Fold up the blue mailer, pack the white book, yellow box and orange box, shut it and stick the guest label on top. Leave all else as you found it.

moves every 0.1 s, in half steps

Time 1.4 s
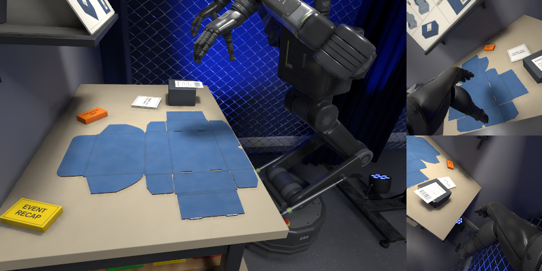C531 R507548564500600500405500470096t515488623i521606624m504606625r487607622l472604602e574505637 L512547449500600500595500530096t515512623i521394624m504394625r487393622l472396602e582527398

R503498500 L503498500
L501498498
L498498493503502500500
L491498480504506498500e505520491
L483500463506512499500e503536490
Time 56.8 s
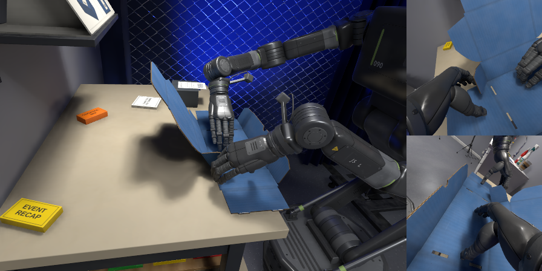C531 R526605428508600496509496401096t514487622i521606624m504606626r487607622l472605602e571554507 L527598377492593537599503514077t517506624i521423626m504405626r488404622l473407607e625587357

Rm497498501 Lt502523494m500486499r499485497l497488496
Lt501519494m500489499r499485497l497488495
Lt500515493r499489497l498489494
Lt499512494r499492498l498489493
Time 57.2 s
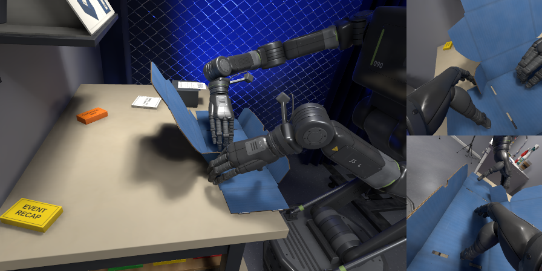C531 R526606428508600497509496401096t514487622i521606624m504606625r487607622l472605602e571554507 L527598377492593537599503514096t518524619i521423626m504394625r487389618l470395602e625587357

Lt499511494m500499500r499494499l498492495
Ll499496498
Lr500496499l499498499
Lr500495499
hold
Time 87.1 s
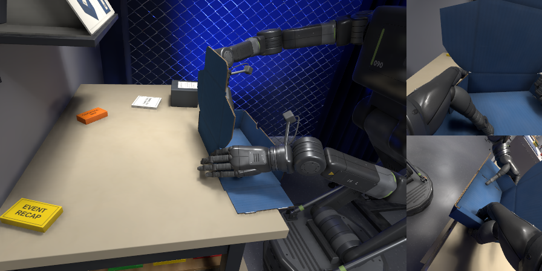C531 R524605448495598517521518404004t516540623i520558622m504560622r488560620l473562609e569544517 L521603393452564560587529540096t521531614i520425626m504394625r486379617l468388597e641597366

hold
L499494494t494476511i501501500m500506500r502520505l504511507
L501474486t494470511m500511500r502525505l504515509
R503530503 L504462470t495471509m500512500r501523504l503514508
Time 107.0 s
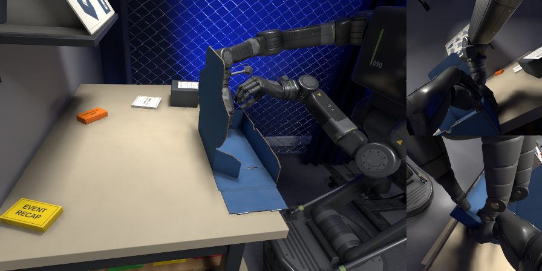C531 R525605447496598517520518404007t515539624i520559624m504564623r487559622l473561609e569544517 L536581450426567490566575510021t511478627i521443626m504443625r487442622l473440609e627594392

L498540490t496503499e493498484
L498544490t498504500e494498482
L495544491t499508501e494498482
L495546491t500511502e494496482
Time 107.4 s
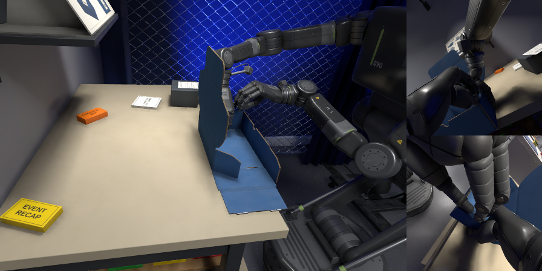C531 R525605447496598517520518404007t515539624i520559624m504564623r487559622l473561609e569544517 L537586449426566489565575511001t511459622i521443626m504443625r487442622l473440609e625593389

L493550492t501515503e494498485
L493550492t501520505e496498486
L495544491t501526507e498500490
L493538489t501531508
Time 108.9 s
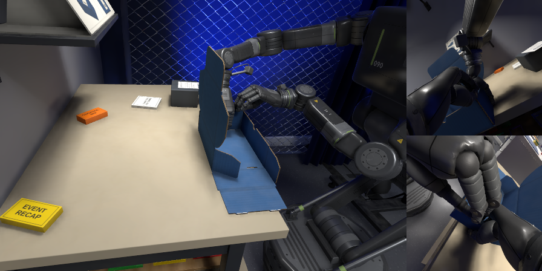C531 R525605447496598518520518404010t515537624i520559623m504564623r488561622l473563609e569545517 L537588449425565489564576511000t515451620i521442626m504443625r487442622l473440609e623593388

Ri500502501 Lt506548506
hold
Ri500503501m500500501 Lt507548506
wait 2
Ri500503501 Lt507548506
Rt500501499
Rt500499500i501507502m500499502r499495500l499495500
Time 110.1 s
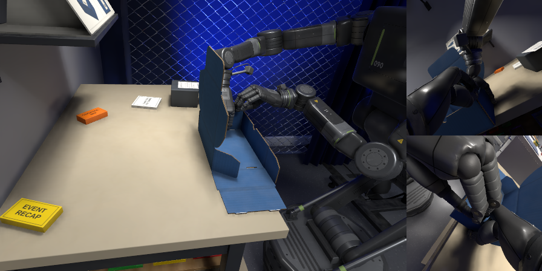C531 R525605447496598518520518404012t515535624i521562624m504561625r487558622l472557610e569544517 L537588449425565489564576511000t517452619i521442626m504443625r487442622l473440609e623592387

Rm500496501 Lt505548506
Rm500501500r500500499l500501500
Rt501505499i500502501m500501500l501507500
Rt501510497i500499500m500499499 Lt504547507
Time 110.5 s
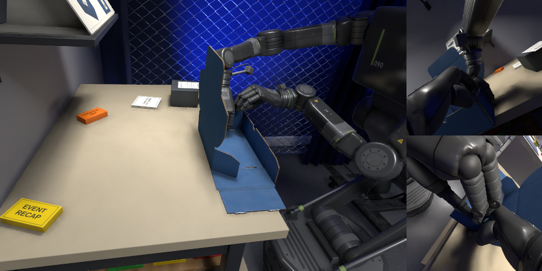C531 R525605447496598518520518404010t515536624i521562624m504560625r487558622l473558610e569544517 L536588449425565489565576511000t517452619i521442626m504443625r487442622l473440609e623592387

Rt502513496i500498500r500499500 L495542496
R496512505503500500500 L497528495t503547507
R497516503i500498500m500497499r501498499l500499499 L499502494e484490487
R497520503 L504484485499500494500e476484476
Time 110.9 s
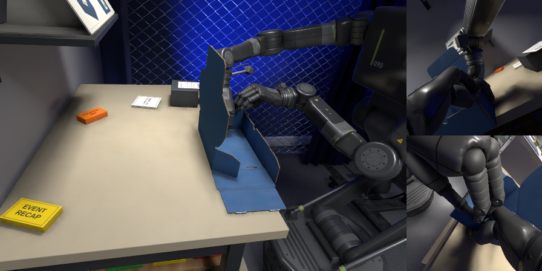C531 R525605447496598518520518404007t515538623i521560623m504559624r487558622l473560609e569544517 L536587448426566489565575511000t518458622i521442626m504443625r487442622l473440609e622592387

R496526505 L511476473503502493500t501541504e486490466
R498528506 L516484451506504489500e505500453
R498532506 L516496433507504488500t491525500e517504437
R499534507 L503510423510502485500t490516500e520502434
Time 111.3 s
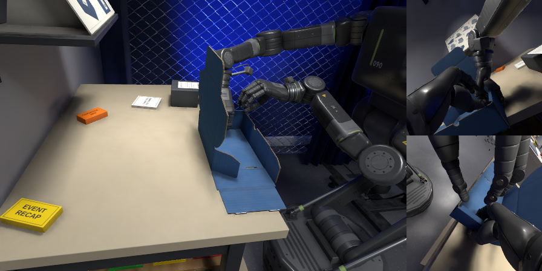C531 R525605447496598517520518404006t516537623i521558622m504557623r488557621l473559609e569545517 L539582441429570493569571512029t523486627i521443626m504443625r487442622l473440609e621590378

R499534507 L485516426514500483500t491498500e514498444
R498534509 L465526435515498481500t493493501e505494458
L451532450515496481500t494486500e497492475
L444532468513496484500t499482499e489490491
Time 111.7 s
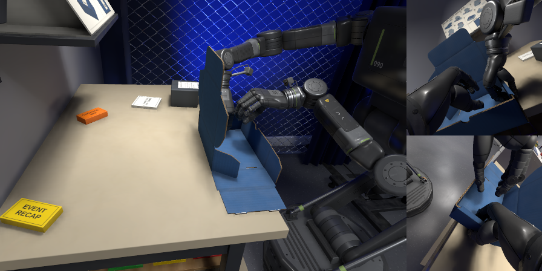C531 R525605447496598517520518404006t516536624i521557622m504556623r488557621l473559609e569545517 L534586428438579500577560520023t514481627i521443626m504443625r487442622l473440609e622589369

L443538482509498489500t500484498e487490500
L444542493506500492500t501489498e485492506
L444540499505500494500t501494498
L449536503
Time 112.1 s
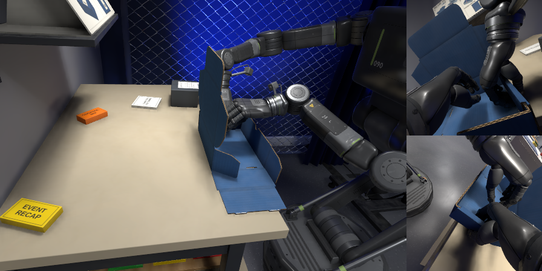C531 R525606447496598517520518404006t516536624i521557622m504556623r488557621l473559609e569545517 L522595426444583504581554523007t515465625i521443626m504443625r487442622l473440609e618587371

L452530505
L463522504
L480512502
hold
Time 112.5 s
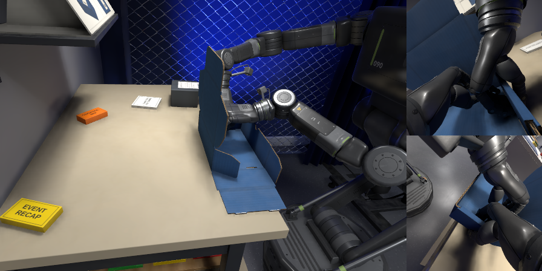C531 R525606447496598517520517404006t516536624i521557622m504556623r488557621l473559609e569545517 L516598427444583504581554523006t515464624i521443626m504443625r487442622l473440609e616586373

L498502499
hold
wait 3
L494504501
hold
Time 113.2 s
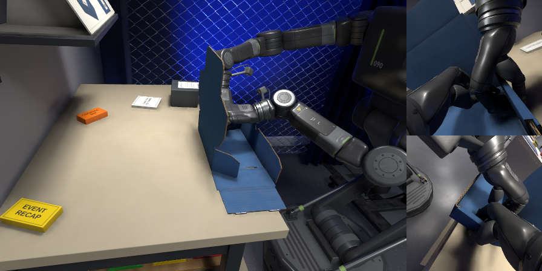C531 R525606447496598517520518404006t516536624i521557622m504556623r488557621l473559609e569545517 L516599427444583504581554523006t515464624i521443626m504443625r487442622l473440609e616586373

hold
hold
L491498498501502498500
L485496496503502500500
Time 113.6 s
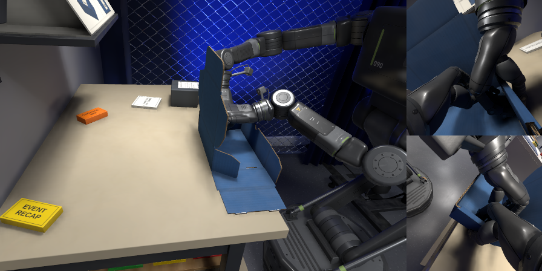C531 R525606447496598517520517404006t516536624i521557622m504556623r488557621l473559609e569545517 L515598427444583505581553523006t515464624i521443626m504443625r487442622l473440609e616586373

L482496493
L482498493
L483500492
L486502492
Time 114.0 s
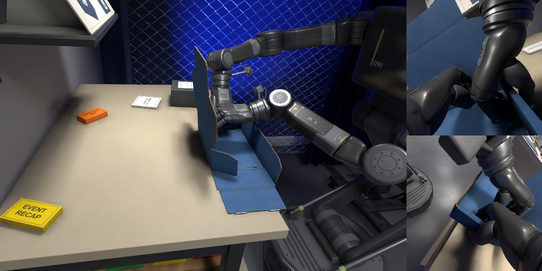C531 R525606447496598517520517404006t516536624i521557622m504556623r488557621l473559609e569545517 L513598425444582506581554523006t515464624i521443626m504443625r487442622l473440609e615585373

L491502495
hold
Lm499497501
hold
Lm499496502
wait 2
L517496501m500495502
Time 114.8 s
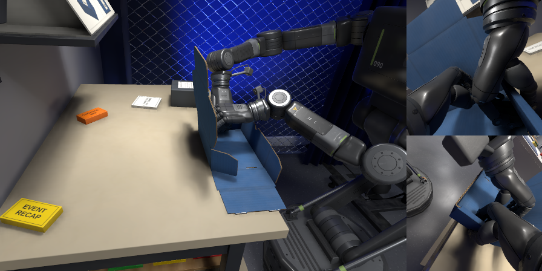C531 R525606447496598517520517404006t516536624i521557622m504556623r488557621l473559609e569545517 L512598425444582506581554523005t515464624i521443626m504444625r487442622l473440609e615585373

L539490503e517508485
L553480504500500500500m500499500e521510481
L556470504497500503500m500502499
L559464504495500503500
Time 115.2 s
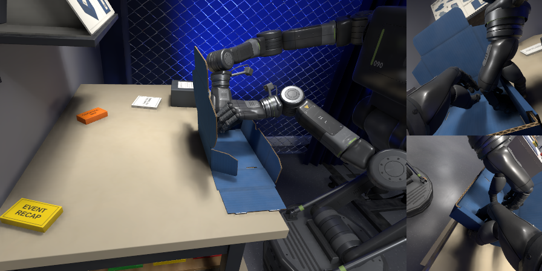C531 R525606447496598517520518404006t516536624i521557622m504556623r488557621l473559609e569545517 L524593426442582505580555523007t515464624i521443626m504441626r487442622l473440609e620588369

L559458509493500505500
L560458518491500508500
L555462527489502514500e510508503
L547472541486504517500
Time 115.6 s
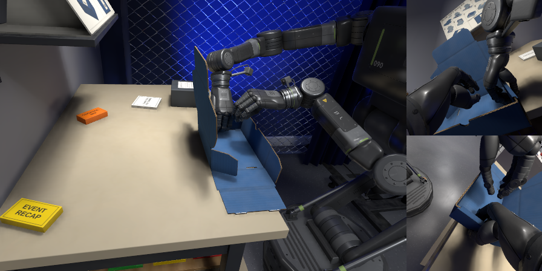C531 R525606447496598517520518404006t516536624i521557622m504556623r488557621l473559609e569545517 L535585429437578501577561519006t515464624i521443626m504442626r487442622l473440609e622589369

L534482550485504516500
L516490557486504514500
L499494558487504513500
L482498560490504512500e478492544
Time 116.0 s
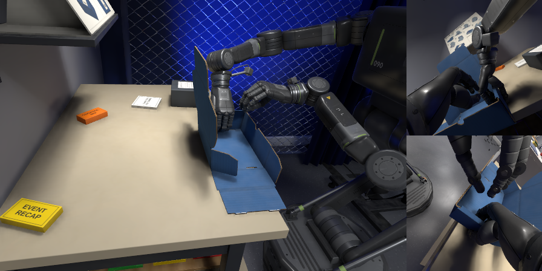C531 R525606447496598517520518404006t516536624i521557622m504556623r488557621l473559609e569545517 L539581441428570494569572509006t515464624i521443626m504442626r487442622l473440609e620590378

L475502557492502509500e476490542
L481512536
L492520514
L496526499500502500500
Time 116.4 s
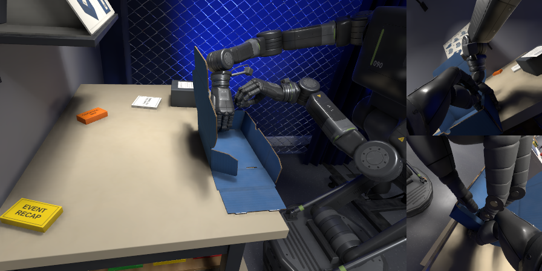C531 R525606447496598517520517404006t516536624i521557622m504556623r488557621l473559609e569545517 L536583448426567493567574507006t515464624i521443626m504442626r487442622l473440609e619589382

L497530497
L497530497
L497534497
L494538498t500507503
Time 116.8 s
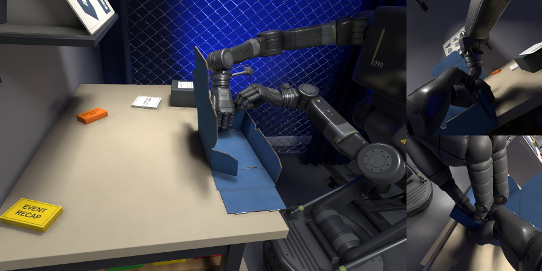C531 R525605447496598517520518404006t516536624i521557622m504556623r488557621l473559609e569545517 L537588448425566494566575507000t516453620i521442626m504442626r487442622l473440609e621591382

L494540498t499512504
L493534497t499518506
L492530494t498523507
Lt498528508
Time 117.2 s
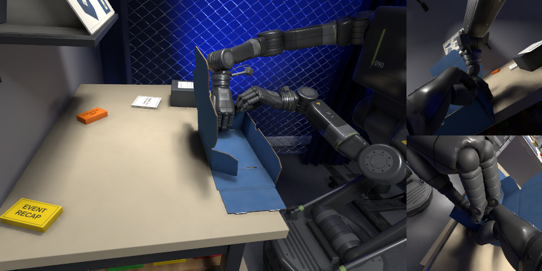C531 R525605447496598517520518404006t516536624i521557622m504556623r488557621l473559609e569545516 L537589448425566494565576507000t516448619i521440626m504442626r487442622l473440609e622591382

Lt498531508
Lt498535509
Lt498538508
Lt498541508
R496502499500500500500 Lt498543507
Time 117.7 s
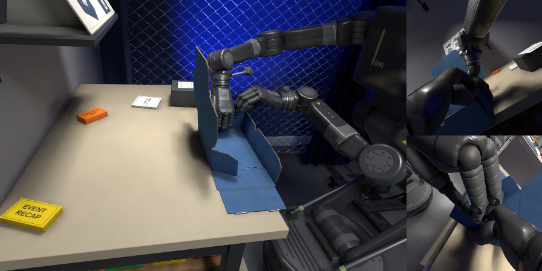C531 R525605447496598517520518404006t516536624i521557622m504556623r488557621l473559609e569545517 L537589448424565494565576507000t516450620i521440626m504442626r487442622l473440609e621591382

Lt498546507
Lt498548506
Ri500500501m500498499l499501500
R497500497500500500500 Lt500547506
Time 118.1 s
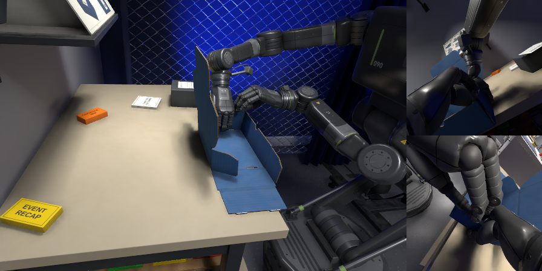C531 R525605447496599517520517404006t516537623i521558623m504557624r488557621l473560609e569545517 L537588449424565494565576507000t516452620i521441626m504442626r487442622l473440609e621591382

Lt500547506
R497502497
Lt500546506
hold
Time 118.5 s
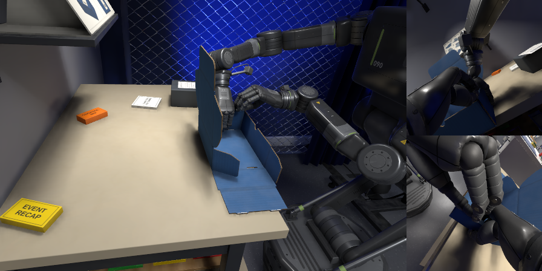C531 R525605447496599516520517403006t516537623i521558624m504558624r488557621l472560609e569545517 L537588449424565494565576507000t516453621i521442626m504442626r487442622l473440609e621591382

R497502497t500512496i500499499m500497499 Lt501546505
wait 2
Lt502546505
Rt500509497i500500501r500501500
Rt500507498i500501501m500498500 L494542495
Rt500506499i500502501 L494544495
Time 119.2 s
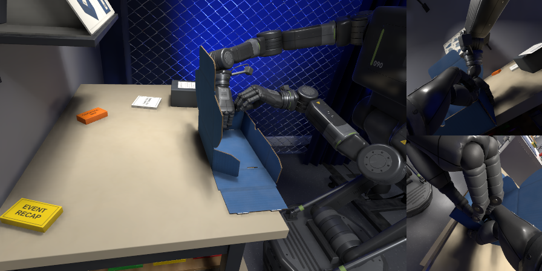C531 R525605447496599516520517404006t516537624i521558623m504558624r488558621l472560609e569545517 L537588448424565494565576507000t517453621i521442626m504442626r487442622l473440609e621591382

Rt500504499i500503501m500499500 L495546493
Rt500503499i500504501r500501501 L495546493
Rt500502499
R496502499t500501500i500504501m500501500l500501500
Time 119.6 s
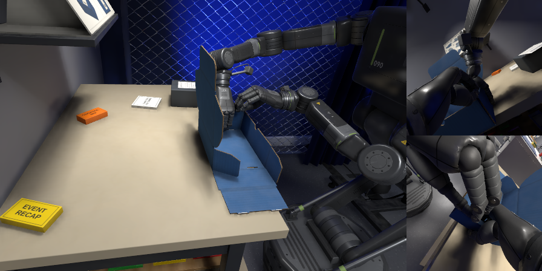C531 R525605447496599516520517404008t515536624i521559624m504558625r488559622l472560609e569545517 L537588448424565494564576507000t517451620i521441626m504442626r487442622l473440609e622591382

Ri500505501 L492544494t502548506
Rt500501500
hold
Ri500504501l500501500
Lt502550505i500500499m500498499r500498500l500498500
R499516502500500497500t500494500i500509502m500506501r499506501l500506502 L495528496t502555504i500494500m500493500r500492500l500493500
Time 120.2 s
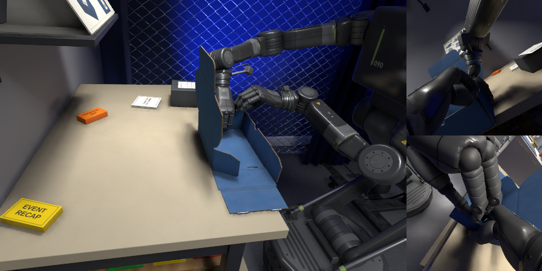C531 R525605447496599516520517404010t515535624i521561624m504559625r488559622l472562609e569545517 L537588448424565495564576507000t517451620i521441626m504442625r487442622l473440609e622591382

R501530506t499479502i501521503m500516502r499516502l499518502 L498508496t503560502i500488500m500487500r500491500l500489500
R499534507498500496500t500467500i500527503m500529502r500529501l498528499 L500490497t503563500i500484500m500484501r500487500l499484500
R501532508498500496500t500470499i500529503m500535501r499532499l500523498 L503480500t502563496i500482500m500483500r500486500l500484500
R502530504495500496500t500481498i500533502m500534501r500530498l501515497 L504474501t500559492i500482500m500482500r500481500l500481500
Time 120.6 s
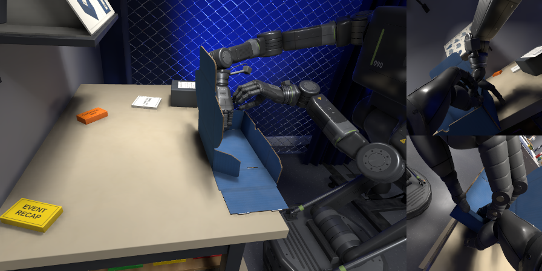C531 R524605448497599513520513403047t515507625i521566624m504573624r488578623l471588609e570546518 L537583449425566494565575507037t522477626i521425626m504425626r487428622l472424610e620590383

R505530497497500495500i499539499m500530500r500524497l502506498 L505470497t497554489i500482500m500483500r500484501l501485499e489494504
R505520494499500494500i500542496m500525499r501512498l501505498 L518472468499498494500t499547486i500482500m500482500r500480500l501486497e498498480
R505508497i500540494m500519499r500499500 L532466435501498496500t498509497i500487500m500483500r500481499l500489495e511502452
R504496498i500532492r500495501 L535474412502498491500t495487506r500485499e522504435
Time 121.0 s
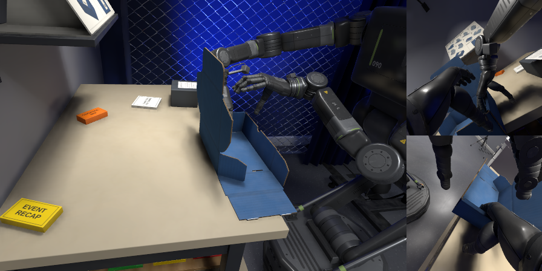C531 R524605447500600508520508402089t515499624i521605623m504601623r488601620l473595607e570547519 L541576443427568493568573507096t522525618i521402626m504403626r487404622l473406607e620590379

R504478498i500502499m500506501r500494501 L530482406503496487500t494486505i500495499l499493497e523500434
R504466498i500484504m500500501 L519490403504494480500t496488504i500496499l499494497e517494437
R504462498i500480506m500490502 L511498401504492475500t498493502l499494497e515490440
R501464496m500488502 L505504399504492473500t499497501e512488440
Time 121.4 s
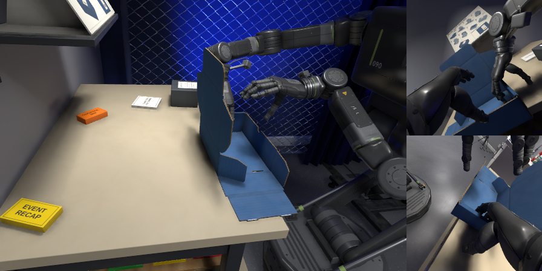C531 R525599447500599510521510403089t515499624i521601624m504605624r488595621l473596606e570544520 L545575423437577493576564512096t516511623i521397625m504397626r487397622l472400605e624590365

R501464493498502499500m500490501 L502508396504492470500e512484440
R502468481497502497500 L502510396505492468500e511480442
R501470473494504498500 L502508396507490469500e512478443
R505476463493506497500 L503510397507490469500e514478444
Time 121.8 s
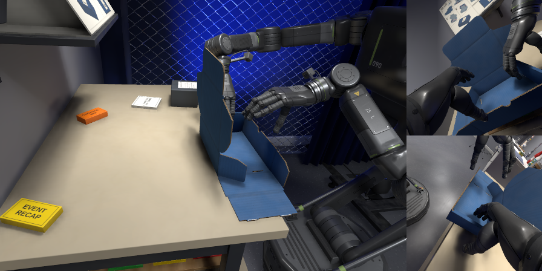C531 R525593444501600508519508402081t515499624i520595625m504595625r488595621l473596606e569541519 L546577402456589493587545519096t515510624i521397625m504397626r487397622l472399604e627586353

R504480457493506497500 L505510399504492470500e514476447
R506488448491506495500 L506512397504492470500e514474447
R507494444491506495500 L505512399505492471500e515474450
R507500459 L504508431504494480500e511482468
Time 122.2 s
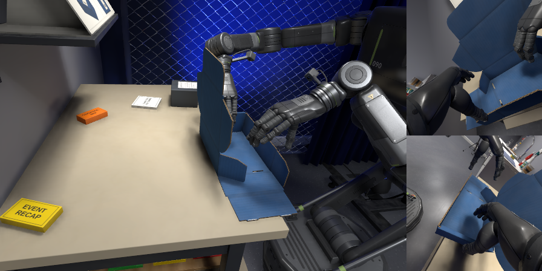C531 R526590432505600502514501401082t515499624i520595625m504595625r488595621l473596606e567542512 L548580378478597495594522526096t515509624i521397625m504397626r487397622l472399604e631580340

R502498481497502500500 L503502471
hold
hold
hold
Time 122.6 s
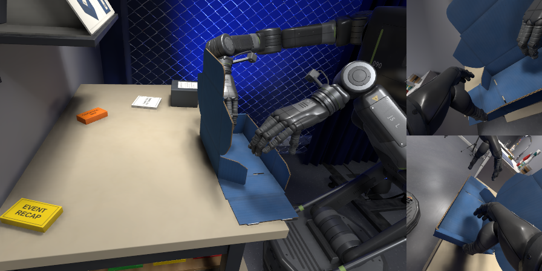C531 R526590431505600501514500401081t515499624i520595625m504595625r488595621l473596606e567542512 L548581377480598495594521526096t515509624i521397625m504397626r487397622l472399604e631580340

hold
hold
R503500503 L504498501
R505500504 L506496502
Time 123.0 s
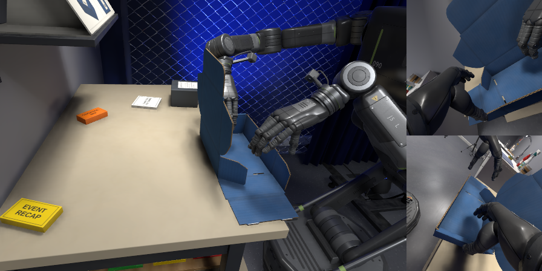C531 R526590431505600501514500401081t515499624i520595625m504595625r488595621l473596606e567542512 L548581377480598495594521526096t515509624i521397625m504397626r487397622l472399604e631580340

hold
hold
R502496501 L503500500
R501480498 L505504494501498498500
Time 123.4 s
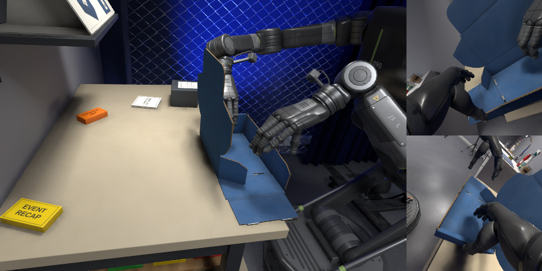C531 R526590431505600501514500401081t515499624i520595625m504595625r488595621l473596606e568542512 L549581377480598495594521526096t515509624i521397625m504397626r487397622l472399604e631580340

R503464497 L510508488
R504462488499498502500 L514510483500498497500
R509474479497496500500 L514510483500498497500
R511488468497494500500 L510512488500498497500
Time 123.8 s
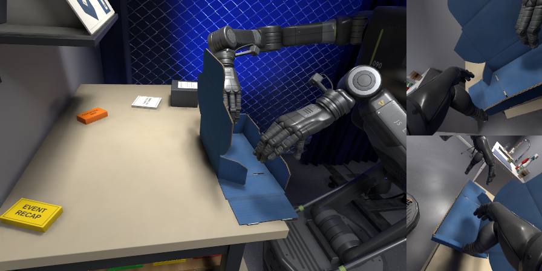C531 R527584428505600500516499401081t515499624i520595625m504595625r488595621l473596606e567540511 L551583374482598495594519528096t515509624i521397625m504397626r487397622l472399604e634580338

R510506465 L508516491500498497500
R508540478499498502500 L505520494500498497500
R503568493e506530489 L504522498503498497500
R500578503e508534493 L503524500501500496500
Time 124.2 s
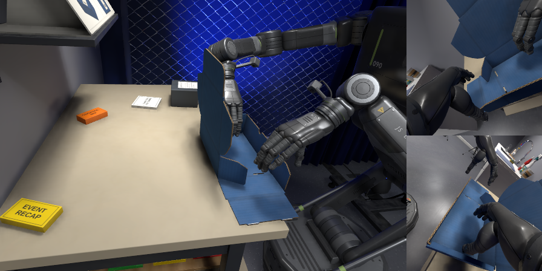C531 R528593424504600499517499401081t515499624i520595625m504595625r488595621l473596606e567544507 L552588372484599496594516529096t515509624i521397625m504397626r487397622l472399604e637581338

R500572503e509532492 L503524500501500496500
R504562501e508530491 L502524501501500496500
R502550501 L500526503
R502540501 L499528504501500496500
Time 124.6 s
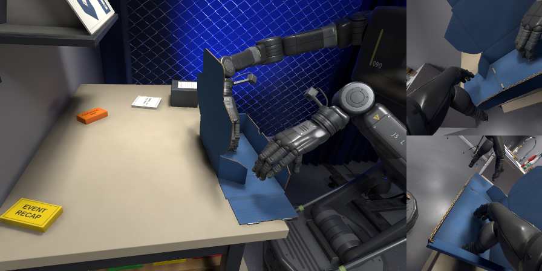C531 R528605423504600499517498402082t515498624i520595625m504595625r488595621l473596606e569549505 L552593372487599496595514529096t515509624i521397625m504397626r487397622l472399604e638582338

R502530501 L499528504501500496500
R503528505 L499516504
R502528507
Rt500503501m499501501 L499500502
Rt500504501
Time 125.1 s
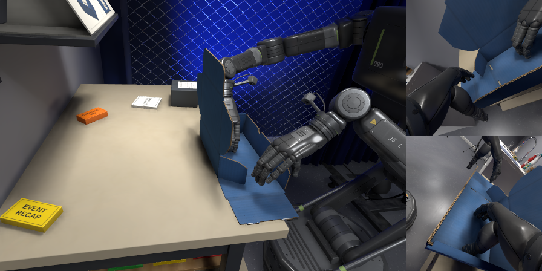C531 R528605423503600499517499401083t515496624i520595625m504593624r488595621l473596606e569550504 L552596373488599497595512529096t515509624i521397625m504397626r487397622l472399604e639583339

Rm499502502
Rt500505501
hold
Rt500505501m499503502 L494500501
Rt500506501
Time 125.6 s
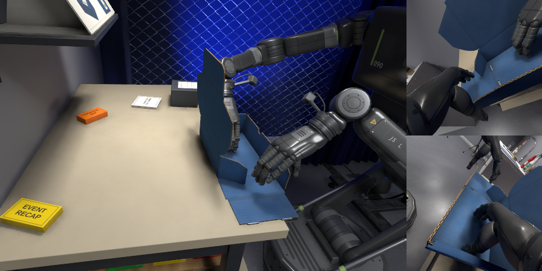C531 R528605423503600499517498402082t515497624i520595625m504594625r488595621l473596606e569550504 L552596373488599497595512529096t515509624i521397625m504397626r487397622l472399604e639583339

L494498501
hold
Rt499506501
Rt499507501m499503501
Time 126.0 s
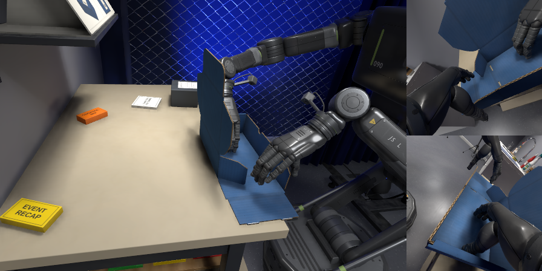C531 R528605423503600499517498402082t515497624i520595625m504594625r488595621l473596606e569550504 L552596373488599497595512529096t515509624i521397625m504397626r487397622l472399604e639583339

L483502499501500496500
R501526506m499504501 L456506498502502491500
L439508502503506490500
Rt500507501 L439506515502508491500
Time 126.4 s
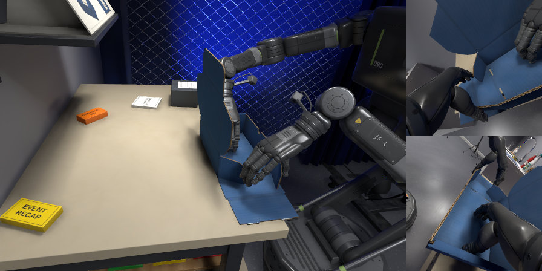C531 R528605423503600499517498402082t515498624i520595625m504595625r488595621l473596606e569550504 L544597373494600498596506527096t514510623i521397625m504397626r487397622l472399604e633582341

L449502531501508496500
L461502548501508498500
Rt499508501m498504502 L471502559500508500500
L480500563500508500500t502499500
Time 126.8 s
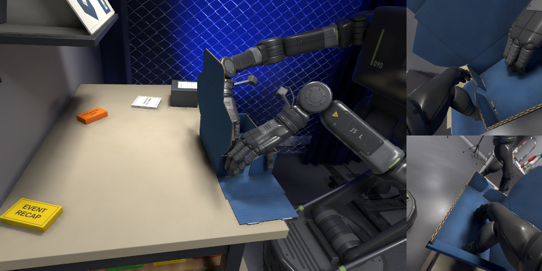C531 R528605423503600499517498402082t515498624i520595625m504595625r488595621l473596606e569550504 L536598382495600499598505521096t513509624i521397625m504397626r487397622l472399604e624581348

L486500566499506502500t503500500
L487500567500506500500t503500500e474500533
L489500552500504500500t504501500
Rt499508501 L493498525
